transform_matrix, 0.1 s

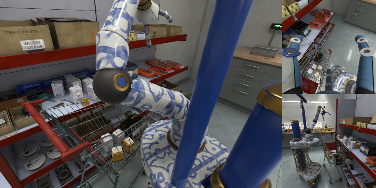R 376 -1 1340, 49 -64 -59, -87 -34 -35, 142, tips 0 -82 147, 71 41 147, -71 41 147. Base. Camera -224 412 1413, 74 -45 -50, -50 -87 5
matrix: -0.028 -0.873 0.488 0.376 -0.688 -0.337 -0.643 -0.001 0.725 -0.354 -0.591 1.340; gripper: 0.142; thumb: 0.000 -0.082 0.147; index: 0.071 0.041 0.147; middle: -0.071 0.041 0.147
base: 0.000 0.000 0.000

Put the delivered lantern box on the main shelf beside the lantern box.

matrix: -0.028 -0.873 0.487 0.377 -0.688 -0.337 -0.642 -0.001 0.725 -0.353 -0.591 1.340
base: 0.040 -0.043 0.081
